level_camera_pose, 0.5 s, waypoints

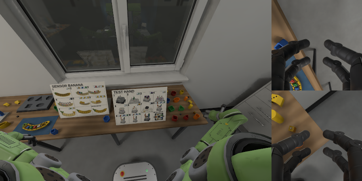R 573 645 335, 29 84 46, 85 0 -53, 22, tips 18 -19 147, 18 19 147, -18 19 146, -18 -20 147. L -622 605 120, 0 100 -1, -28 0 -96, 24, tips 18 20 147, 18 -20 147, -18 -20 146, -18 20 147. Base. Camera 747, 0 73 69, 100 0 0
R643661334529584546585500447022t500500500i500500500m500500500r500500500 L344651280500600499472500404024t500500500i500500500m500500500r500500500 B500500500

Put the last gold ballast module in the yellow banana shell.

R636665356529584546585500447023m500501500r500499500 L344651280500600500472500404025
